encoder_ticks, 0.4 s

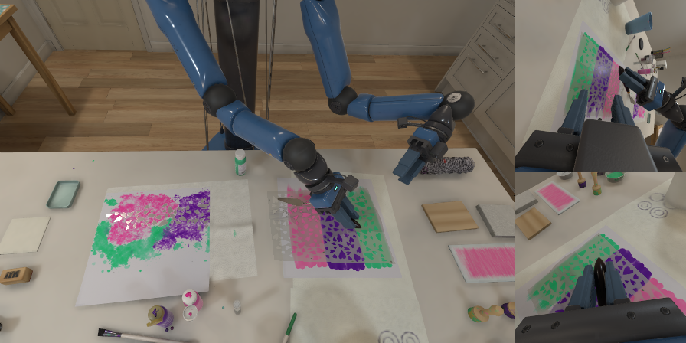R joints -37 42 64 16 -59 159, 642 280 91, 43 63 -65, 83 -56 0, 19. L joints 47 26 97 61 -109 -1, 538 437 132, 59 -58 -56, 2 -68 73, 40. Torso joints 511. Camera 918 9 687, -58 6 -81, 5 100 4
1624,2528,2780,2234,1372,3860,19,2584,2346,3149,2746,807,2042,40,511

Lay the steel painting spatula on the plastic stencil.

1599,2579,2604,2281,1483,3787,16,2584,2346,3149,2746,807,2042,40,511
